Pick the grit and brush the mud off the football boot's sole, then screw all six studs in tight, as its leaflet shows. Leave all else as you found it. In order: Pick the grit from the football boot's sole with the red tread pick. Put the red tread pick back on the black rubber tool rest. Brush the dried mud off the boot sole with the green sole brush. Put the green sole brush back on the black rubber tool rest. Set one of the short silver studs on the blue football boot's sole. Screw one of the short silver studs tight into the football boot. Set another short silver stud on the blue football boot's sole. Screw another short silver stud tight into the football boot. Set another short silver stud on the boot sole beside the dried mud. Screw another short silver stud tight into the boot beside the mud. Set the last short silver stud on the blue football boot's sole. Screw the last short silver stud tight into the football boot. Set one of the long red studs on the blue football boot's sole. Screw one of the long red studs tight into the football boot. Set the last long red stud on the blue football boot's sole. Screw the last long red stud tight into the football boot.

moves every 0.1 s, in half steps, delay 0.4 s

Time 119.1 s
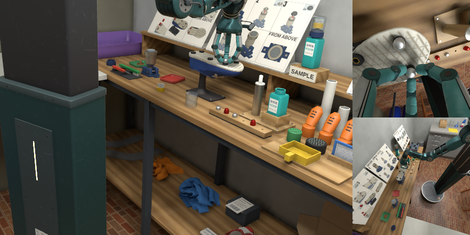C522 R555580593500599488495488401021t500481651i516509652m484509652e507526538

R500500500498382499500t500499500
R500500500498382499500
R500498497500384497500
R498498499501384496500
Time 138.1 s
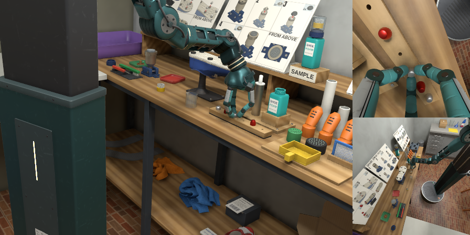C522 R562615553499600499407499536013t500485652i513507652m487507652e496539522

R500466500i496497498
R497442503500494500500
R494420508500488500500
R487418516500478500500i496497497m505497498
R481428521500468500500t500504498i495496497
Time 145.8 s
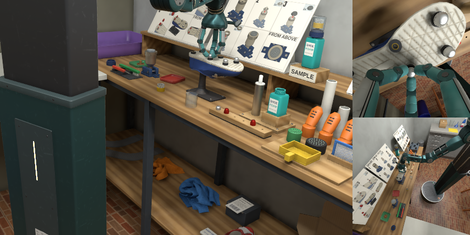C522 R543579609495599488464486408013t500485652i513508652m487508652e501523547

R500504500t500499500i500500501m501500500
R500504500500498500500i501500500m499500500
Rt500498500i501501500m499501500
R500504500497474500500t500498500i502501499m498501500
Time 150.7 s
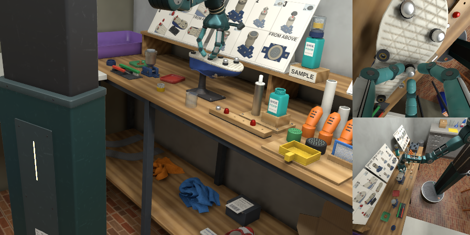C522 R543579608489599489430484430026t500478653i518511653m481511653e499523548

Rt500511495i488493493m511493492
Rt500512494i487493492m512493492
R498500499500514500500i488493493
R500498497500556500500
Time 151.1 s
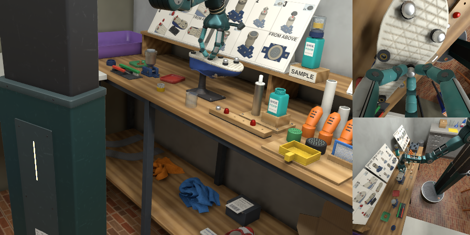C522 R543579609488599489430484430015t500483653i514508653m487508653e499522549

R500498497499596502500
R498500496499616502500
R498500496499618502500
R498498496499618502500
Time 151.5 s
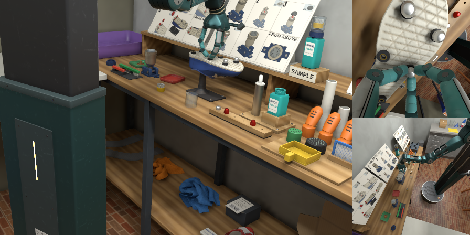C522 R543579609488599489428484433013t500485652i513507652m488507652e499523549

R497500495499618502500
R497500495500618503500
R497500495500618503500
R495498496502618504500
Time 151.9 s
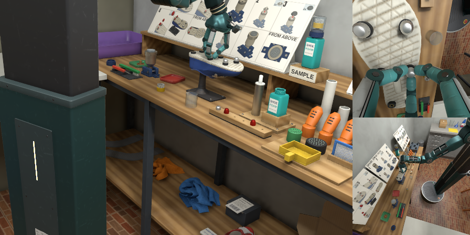C522 R543579609483599501401483500013t500485652i513507652m488507652e499519552

R495498496502618504500
R495500496505616504500
R494500498504616501500
R493500499504618501500
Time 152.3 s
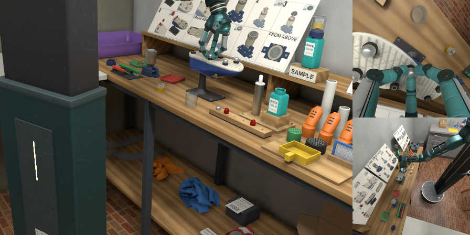C522 R543579608488598515435481574013t500485652i513507652m487507652e503511558

R494500501502618501500
R494500501502616501500
R496498502500618503500
R496498502500618503500
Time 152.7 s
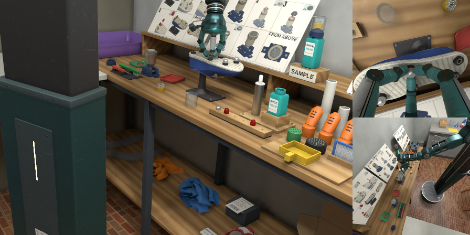C522 R543579608506597522523478595013t500485652i513507652m487507652e507505559

R497498503499618504500
R499498504501616506500
R500498503503618505500
R500498503505618504500
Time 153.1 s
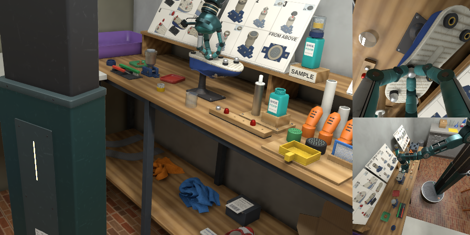C522 R543579608519597512581477554013t500485652i513508652m487507652e508506558

R502498501503618503500i487492493
R502498501504618501500
R503498500503618500500
R503498500504620498500
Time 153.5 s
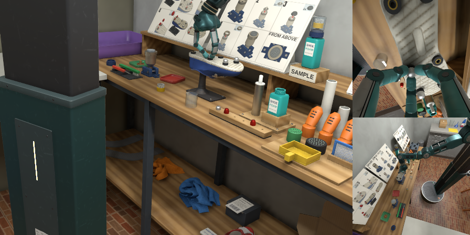C522 R542579608518598494595481476013t500486652i514508652m488507652e509508555

R501498498503618497500
R501498498503618497500i486492492m510494494
R501498498503604497500
R501498498503562497500
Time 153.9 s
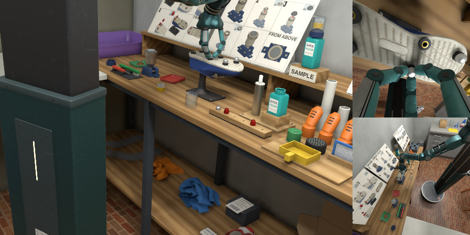C522 R542579609507599484545483412013t500485652i514508652m488507651e505517550

hold
hold
Rt500510495i488493493m509495495
R500498497498498499500t500504498i494497497m504498498
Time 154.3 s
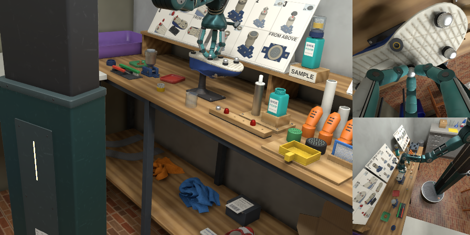C522 R543579609493599486461484409013t500485652i513508652m488507651e501523548

R500498497498496499500t500499500i501500500m499500500
R498498499500488497500t500499500
R498500499500452497500t500499500i501501500m499501500
R498500499498414499500t500499500i502501500m498501500
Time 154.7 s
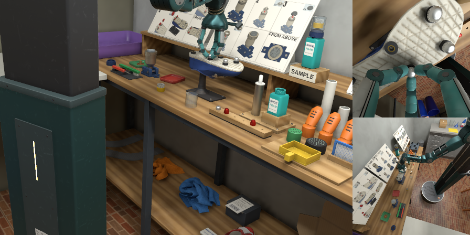C522 R543579609493599486458484411013t500485652i513508652m488507651e500523547

R500500500500390500500t500497500i503502500m496502500
R502500501500384500500t500496500i504502500m495503501
R502500501500384500500
R500498500498384499500
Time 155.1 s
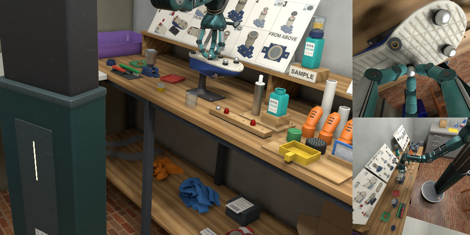C522 R542579608497599484480483404017t500482653i515509652m487508652e501522548

R498498499498382499500m498501500
R498498499498382499500
R500500497500384497500
R500500497501384496500
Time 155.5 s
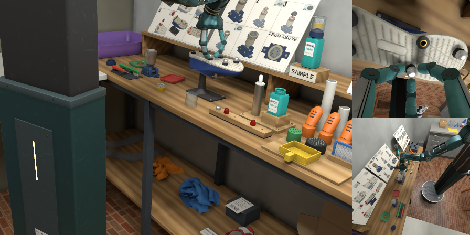C522 R542579608510598486557483420026t500478653i519511652m482510652e505517550

R500500497499384494500
R500500497499382494500
R500498497501382496500
R500500497501382498500
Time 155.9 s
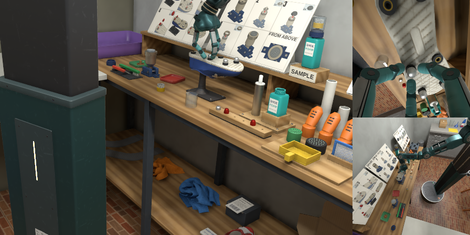C522 R542579608520598499598480490028t500478653i519511652m481511652e508509555

R501500498498384499500
R503498500497382500500
R502498501496382499500
R506498502496384499500t500502499
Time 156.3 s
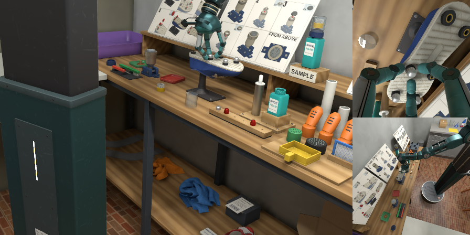C522 R543579608515597518564476573028t500478653i519511652m481511652e507507558

R512498504495384496500t500504498
R521498506498382493500
R528498510502382491500t500505498m504497499
R536496516505382491500m505497499
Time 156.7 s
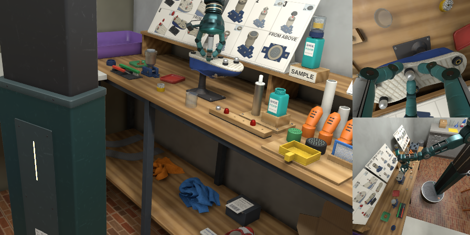C522 R541579608498598521498479598031t500475654i519511652m479512653e506506559

R539492528509380492500m503498499
R536492539511378493500m501500500
R506508515503378497500t500498501m499500500
R496500505504380495500t500498501
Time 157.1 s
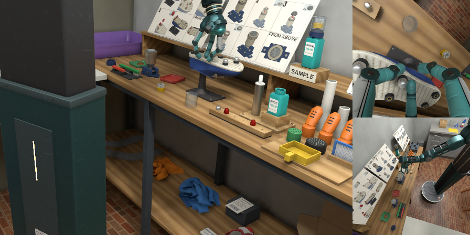C522 R538580604483598508426482565027t500480651i519511652m480512653e502512557

R491494498505382497500t500498501
R493496497504390498500
R502500501503430500500
hold
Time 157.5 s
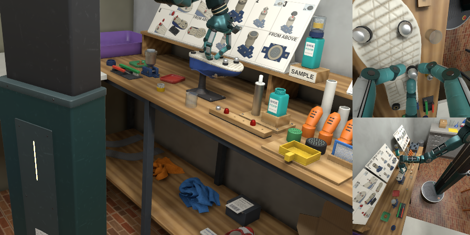C522 R543579609483598495405483475027t500479652i520511652m481511652e499520551

R505504504500496500500
hold
hold
Rt500503500i498499500m502499500
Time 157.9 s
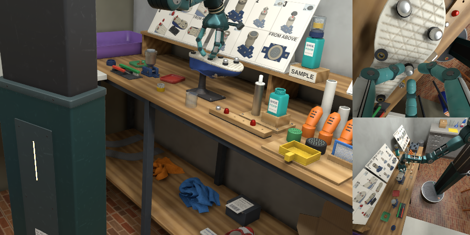C522 R543579608489599489430484431028t500478652i520511652m481511652e499523549

Rt500505500i493496500m504498500
Rt500505500i491495500m504498500
Rt500503500i496497500m504498500
Rt500499500i496498500m504497500
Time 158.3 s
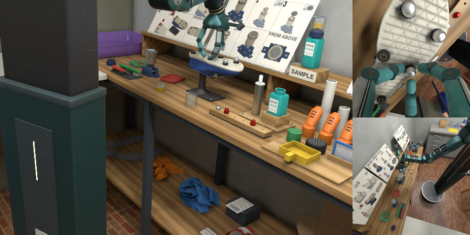C522 R542579609489599489430484430028t500478652i520511652m481511652e499523548

Ri500500499m504497500
Rt500503499i496498498m502499499
Rt500508497i492495495m506497496
R500500500500508500500i492495496
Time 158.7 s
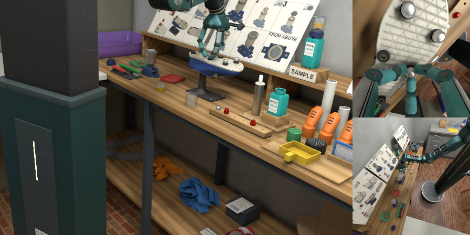C522 R543579609489599489430484431017t500482653i514508653m485509653e499523548

R501500498499546502500t500507497i491495495m507496496
R500498497499590502500t500508497i490494495m508496496
R500498497500612500500i489494494m509495495
R500500497500616500500t500510496i488494494m510494495
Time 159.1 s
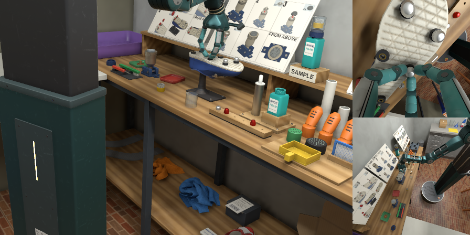C522 R543579608489599489429484431014t500483652i513507652m487507652e499523548

R500500497500618503500t500511495i487493493m511494494
R500500497500618503500i487493493m512493493
R498500496500618503500i487493493
R498500496500616503500
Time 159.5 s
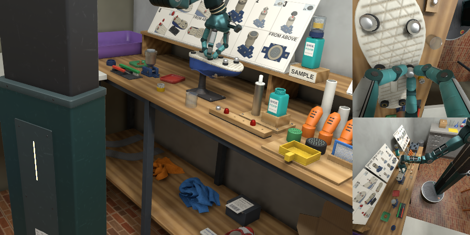C522 R543579608484599498402484486013t500483652i512507652m488507652e499521551

R498500496502618504500
R497498495503618503500
R495500496503618503500
R495500496505616504500
